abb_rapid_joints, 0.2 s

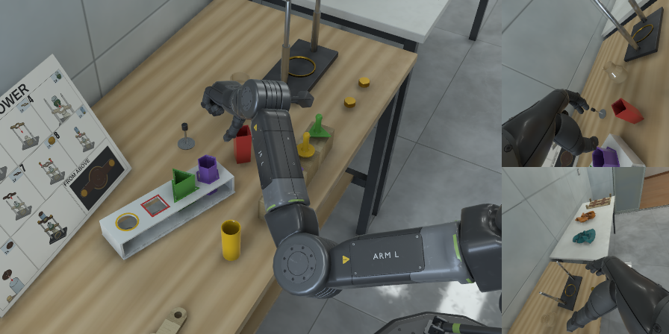R joints 11 134 29 136 -87 80 -9, 382 -304 1201, 76 16 -62, 3 -98 -22, 96, tips 15 -12 123, 21 106 124, 4 106 125, -13 107 122, -28 104 102. L joints 61 17 -50 85 33 -64 5, 635 32 912, 33 6 -94, -74 64 -22, 54, tips 15 -12 124, 24 -81 125, 7 -82 125, -10 -40 66, -21 -39 59. Torso joints 262. Base. Camera 100 854 1800, 34 -60 -72, -87 -50 1
T_ROB_R: MoveAbsJ [11.0,134.4,28.7,136.2,-86.9,80.1,-9.0], vmax, fine, tool0;
T_ROB_R: g_MoveTo 96.0;
T_ROB_R: Set_thumb [14.9,-12.1,123.1];
T_ROB_R: Set_index [21.1,105.7,124.2];
T_ROB_R: Set_middle [3.9,106.3,125.3];
T_ROB_R: Set_ring [-12.6,106.7,121.6];
T_ROB_R: Set_little [-28.2,104.4,102.2];
T_ROB_L: MoveAbsJ [60.7,16.9,-49.7,84.6,32.8,-64.0,4.9], vmax, fine, tool0;
T_ROB_L: g_MoveTo 54.5;
T_ROB_L: Set_thumb [15.0,-11.9,124.2];
T_ROB_L: Set_index [23.9,-81.2,125.0];
T_ROB_L: Set_middle [6.5,-81.6,125.1];
T_ROB_L: Set_ring [-9.6,-39.9,66.5];
T_ROB_L: Set_little [-21.2,-38.8,59.2];
Set_torso [262.0];
Set_base [0.0,0.0,0.0];

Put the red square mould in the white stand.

T_ROB_L: MoveAbsJ [61.7,12.2,-54.3,83.3,30.3,-62.4,0.9], vmax, fine, tool0;
T_ROB_L: g_MoveTo 54.6;
T_ROB_L: Set_thumb [15.1,-12.0,124.2];
T_ROB_L: Set_middle [6.6,-81.4,125.0];
T_ROB_L: Set_little [-21.0,-38.8,59.2];
Set_base [-0.2,0.2,0.0];
